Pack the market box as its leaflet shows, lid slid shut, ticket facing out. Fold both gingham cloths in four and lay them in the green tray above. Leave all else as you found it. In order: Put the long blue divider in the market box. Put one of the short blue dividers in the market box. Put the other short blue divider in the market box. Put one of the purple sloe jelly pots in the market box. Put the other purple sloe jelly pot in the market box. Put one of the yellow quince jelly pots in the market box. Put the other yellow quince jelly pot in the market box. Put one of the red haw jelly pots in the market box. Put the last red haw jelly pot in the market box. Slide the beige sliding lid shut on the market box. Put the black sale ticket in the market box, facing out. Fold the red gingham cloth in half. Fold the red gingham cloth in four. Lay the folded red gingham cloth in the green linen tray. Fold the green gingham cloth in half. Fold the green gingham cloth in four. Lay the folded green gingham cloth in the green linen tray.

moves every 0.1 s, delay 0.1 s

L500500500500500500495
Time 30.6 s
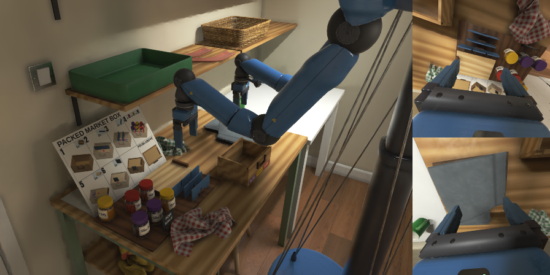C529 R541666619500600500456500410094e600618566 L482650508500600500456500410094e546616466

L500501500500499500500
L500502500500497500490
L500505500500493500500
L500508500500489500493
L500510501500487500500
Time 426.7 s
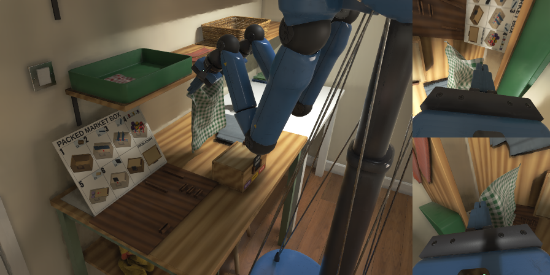C529 R513610579446578532567563461002e591628542 L486610533446578532433437540002e543625468

R500480500e501480500 L500480500e500480500
R501481500e502480499 L500481500e500480499
R501485500e506481498 L500485500e502481496
R500492500e505488498 L501492500e502488496
hold
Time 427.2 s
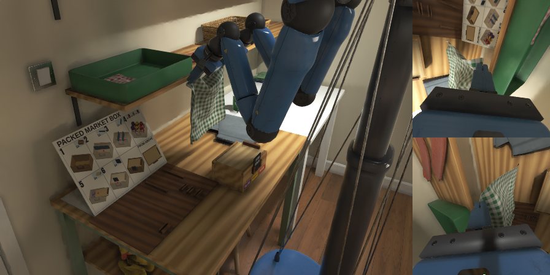C529 R513601579446578532567563461002e593617542 L486601533446578532433437540002e543614467

hold
hold
hold
hold
hold
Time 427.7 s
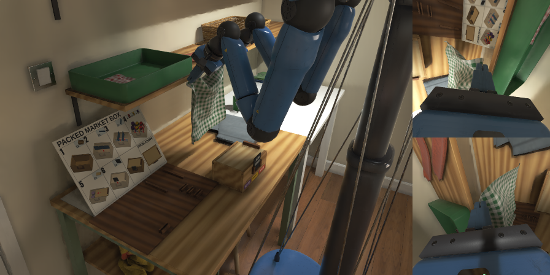C529 R513601579446578532567563461002e593616542 L486601533446578532433437540002e544614466

hold
hold
hold
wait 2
B499501500
B493506500
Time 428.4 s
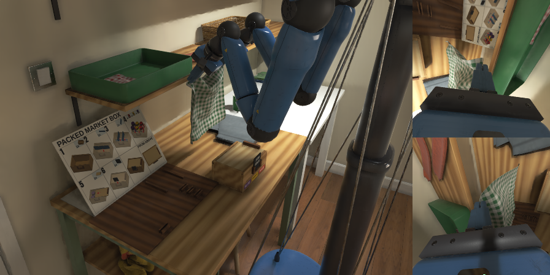C529 R513601579446578532567563461002e593616542 L486601533446578532433437540002e544614466

L500499499 B483513500
B473520499
B467524499
B465526500
B468524500
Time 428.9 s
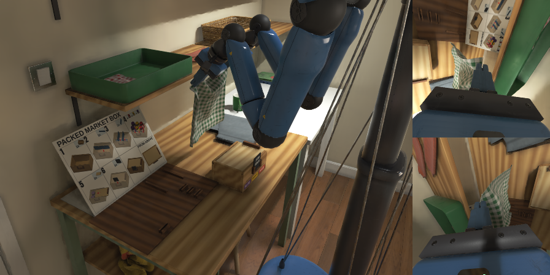C529 R518601568446578532567562460002e598616529 L491601522446578532433437540002e549614454

B474520499
R497502506499500500500 B483513500
R497503507 B493505500
B499504500
B499511500
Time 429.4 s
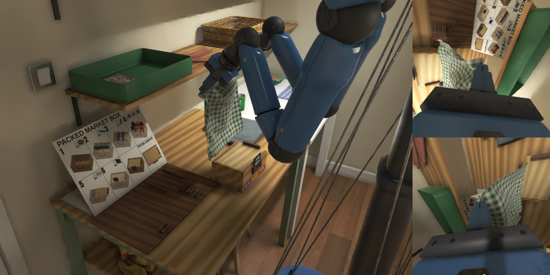C529 R524600551446577532567563461002e604616515 L497600505446577533433437539002e555614440

B497521500
B495529500
B494536500
B494541500
B493546500
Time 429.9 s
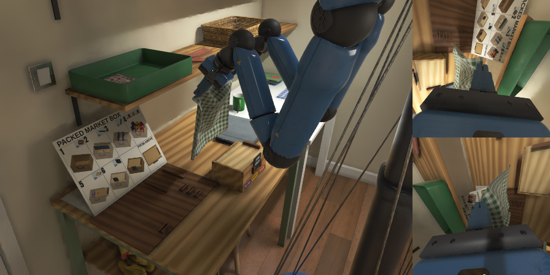C529 R520601542446578532567563460002e600616504 L492601496446578532433437540002e550614428

B493549499
B493550499
B493550500
B493550500
B493549500
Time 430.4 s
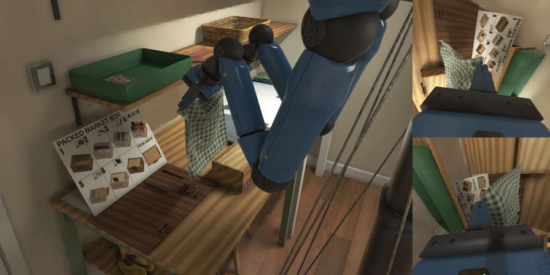C529 R509601516446578532567563460002e589616478 L482601471446578532433437540002e539614403

B493545500
B494539500
B495533500
B496526499
B497518499
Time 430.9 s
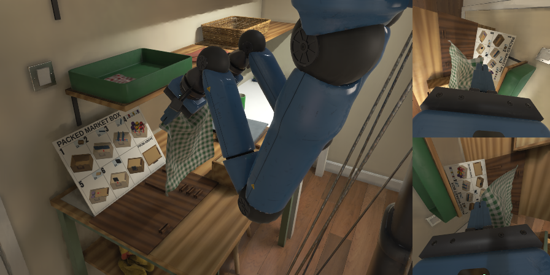C529 R500600493446578532567563461002e580616456 L472601447446578533433437540002e530614381

B499510500
hold
hold
hold
hold
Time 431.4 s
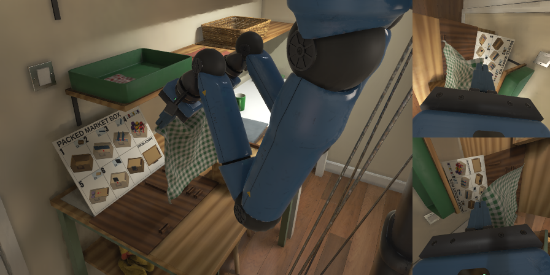C529 R498601489446578532567563460002e578616452 L471601443446578532433437540002e528614376

hold
hold
hold
hold
hold
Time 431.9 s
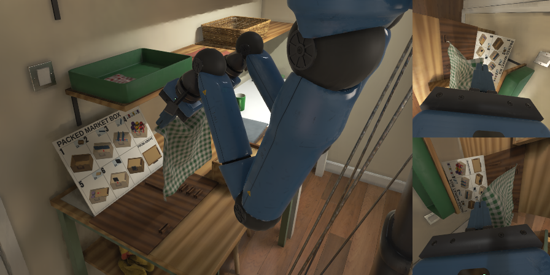C529 R498601489446578532567563460002e578616452 L471601443446578532433437540002e528614376

hold
hold
hold
hold
hold
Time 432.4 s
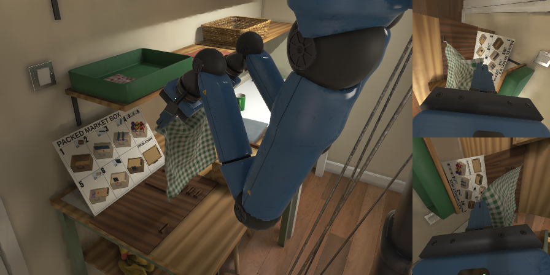C529 R498601489446578532567563460002e578616452 L471601444446578532433437540002e528614376

hold
hold
hold
hold
hold
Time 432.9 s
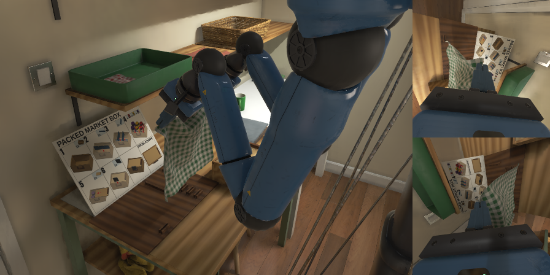C529 R498601489446578532567563460002e578616452 L471601443446578532433437540002e528614376

hold
hold
hold
hold
hold
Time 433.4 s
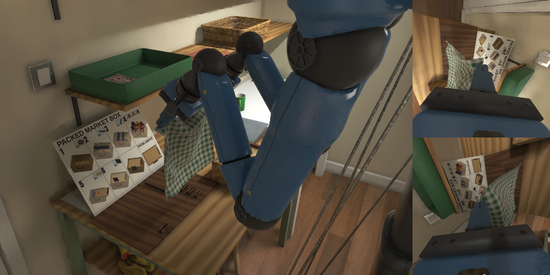C529 R498601489446578532567563460002e578616452 L471601443446578532433437540002e528614376

hold
R501501498 L501501498
R503502496 L502502496499500500500
R505504494500500499500 L504504493499499500500
R506506492499500499500 L506506490498498500500
R508508489499500498500 L507508488498498501500
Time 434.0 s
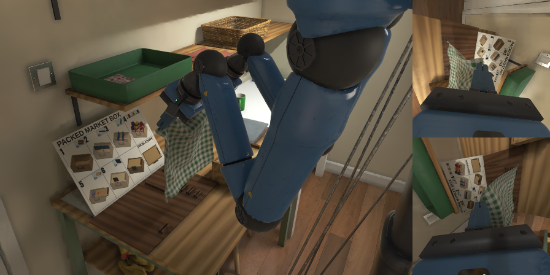C529 R499602488447578532567562460002e580616451 L472602442446578531433437540002e529614375

R509509487499500498500 L509509486497498501500
R510510486498500498500 L510510483497498500500
R511511485498500498500 L509510483497498500500
R511511485499500498500 L509511483497498500500
R511511485499499498500 L510511483497498500500
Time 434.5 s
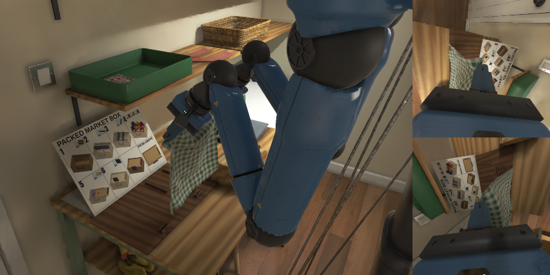C529 R504607481450581530569559458002e587617447 L476607434444579525432439540002e534616367

R511511486498500498500 L510511483496498500500
R511511486498500498500 L510511483496498500500
R511511486498500497500 L510512484497498500500
R510512486498500497500 L509512485497498500500
R510512487499500497500 L509512485496498500500
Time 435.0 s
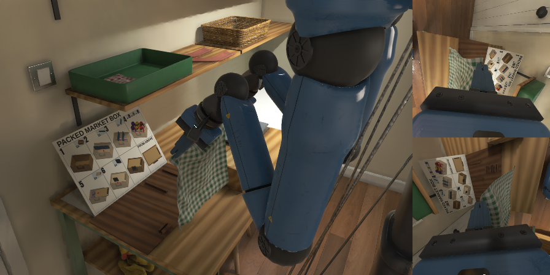C529 R510614473453584528572554457002e596618445 L482614424443580518430442541002e539618357

R510512488498500498500 L509512486496498500500
R510512488498500498500 L509512487496498499500
R510512489498500497500 L509512487496498499500
R510512489498500497500 L509512487496499499500
R510512488498500497500 L508512486497499499500
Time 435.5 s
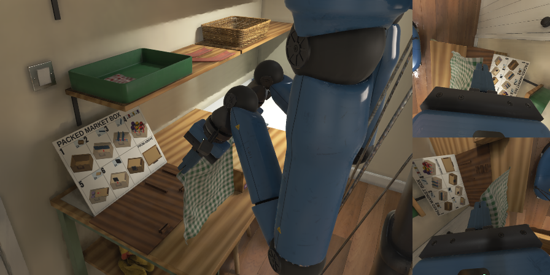C529 R516620466457587525575549456002e604618443 L487620417443582510428445543002e542618349

R510512488498500497500 L508512486497498499500
R509512488498500497500 L509512487496498499500
R509512489498499497500 L509512487496498499500
R509511490 L508511488497499499500
R508509492499500498500 L507509490497499499500
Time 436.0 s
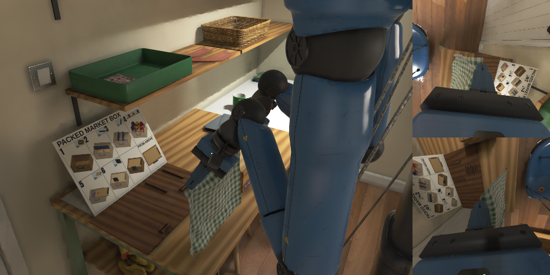C529 R521627460462590522578544454002e611617444 L492627409445583502426449544002e545617341

R506507493499500498500 L505507492497499500500
R504505495499500498500 L503505495
R502503496 L502503497
R501502498
hold
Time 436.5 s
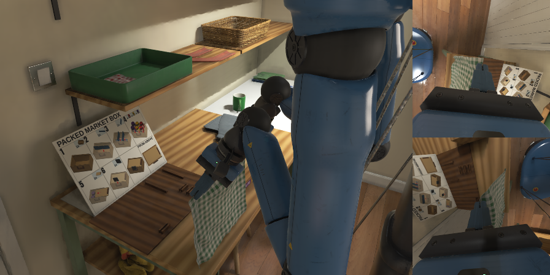C529 R524631456465591521579541454002e615616445 L494631405445583499425451545002e545617337

L501500500
hold
hold
hold
hold
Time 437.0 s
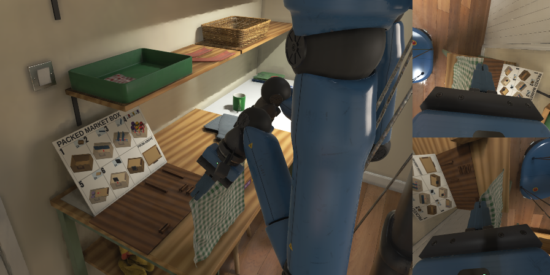C529 R525631456465591521579541454002e615616445 L495631405445583499425451545002e545616336

hold
hold
hold
hold
hold
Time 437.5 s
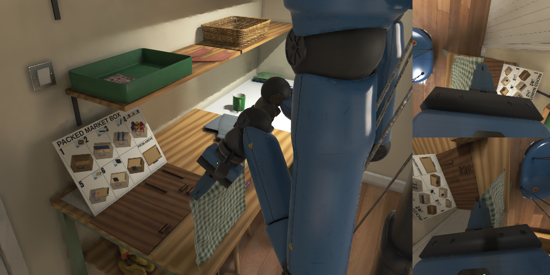C529 R525631456465591521579541454002e615616445 L495631405445583499425451545002e545616336

hold
hold
hold
hold
hold
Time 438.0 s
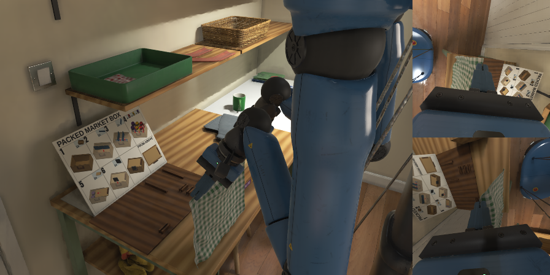C529 R525631456465591521579541454002e615616445 L495631405445583499425451545002e545616336

hold
R500501499 L499500499
R499502498 L499501498499500499500
R499504497 L499502496
R499506495 L499503495499500499500
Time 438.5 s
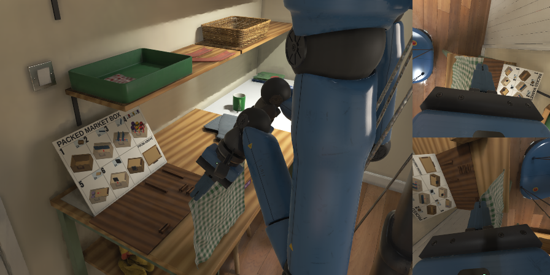C529 R524632456465591521579541454002e615616445 L494631405445584498425452545002e546616336

R499508494499500499500 L498504494
R498508494 L498504494499500499500
R497508495499500499500 L498504495499500498500
R496508497499500499500 L496505497
R495508500499500498500 L494506500499500498500
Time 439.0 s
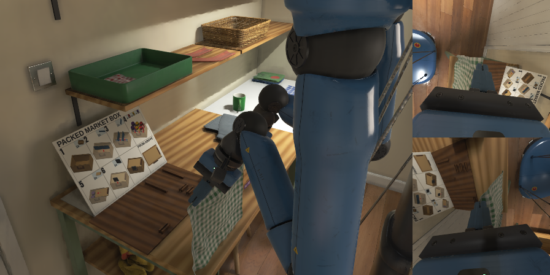C529 R523636453466592520579539453002e615616445 L493633402447585497424454546002e547616335

R493508503498500497500 L493507503498500498500
R491509505498500497500 L492508505498500498500
R490509506498500497500 L490509506499500497500
R488509507498500496500 L488509507499500496500
R487509509498500496500 L486509508498500497500
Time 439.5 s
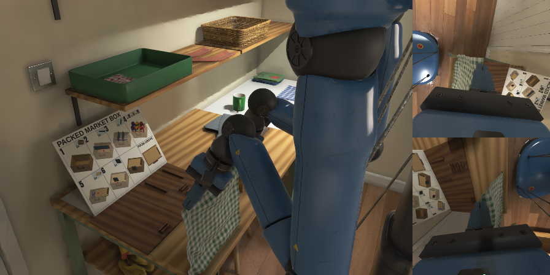C529 R519641454471594517581534452002e610617444 L489638404451587495422459547002e547617339

R484510510498500496500 L485510510497500497500
R483510510498500496500 L483510511497500496500
R482510510497500496500 L482510511498500496500
R482511511497500496500 L482511511498500496500
R482512511498500496500 L482512511497500496500
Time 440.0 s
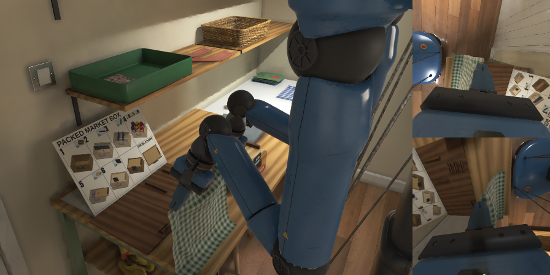C529 R510647460479597512584525451002e597618444 L480644409458590491419467548002e543618349

R482513511498500497500 L482513511497500495500
R482513512498500497500 L481513511498500495500
R481513512498500497500 L481513512498500496500
R481514511498500497500 L482514512497500496500
R482514511498500497500 L482514511497500495500
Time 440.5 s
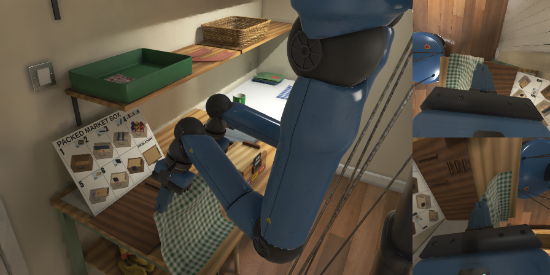C529 R500654466486599508585516450002e584617447 L469651415466593486416477549002e535617361

R482514511499500497500 L482514511498500496500
R482515511499500497500 L482514511498500496500
R483515510498500497500 L483515510498501496500
R483515510498500498500 L483516510498500496500
R484515510499500498500 L484516510498500496500
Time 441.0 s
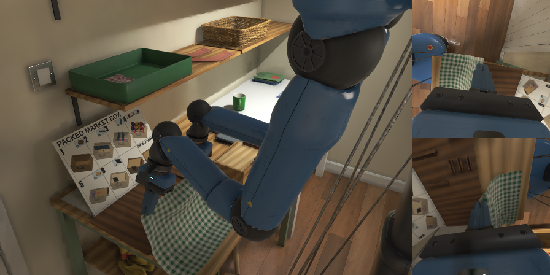C529 R489663472492600504586509450002e571614451 L459660421474595481415487551002e525614371

R484515510499500498500 L485515510498500496500
R485515509499500498500 L486515509498500497500
R487515508499500498500 L487514508498500497500
R488514507499500498500 L488514507
R489513507499500498500 L489514507499500498500
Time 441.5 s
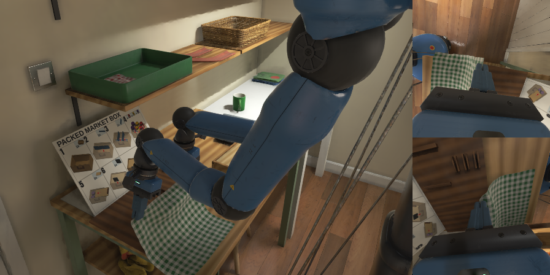C529 R481672477496600502586504449002e560610455 L451669426481595477414495551002e516609380

R490513506499500498500 L490513507499500497500
R491512506499500499500 L490511506499500498500
R493508504 L492508504499501499500
R495505502499501500500 L495505503
R498502501 L498502501500500499500
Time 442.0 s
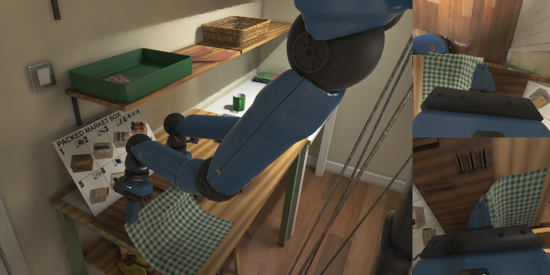C529 R475679480499600500586501449002e551605458 L445676430485595475414500551002e508604387

R500499500500500500500 L501500500
L501499500500500500500
hold
R500500500
hold
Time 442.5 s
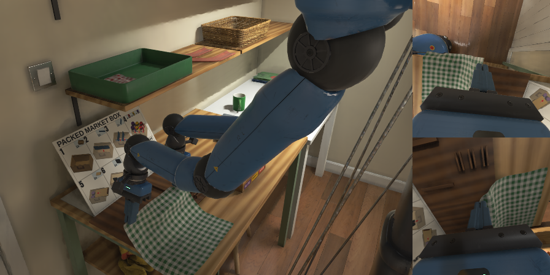C529 R475679481500600500586500449002e550604458 L444676430485596475414500551002e507603388

hold
hold
R502499499 L503499498
R505498497 L506499497
R510497494 L509498495
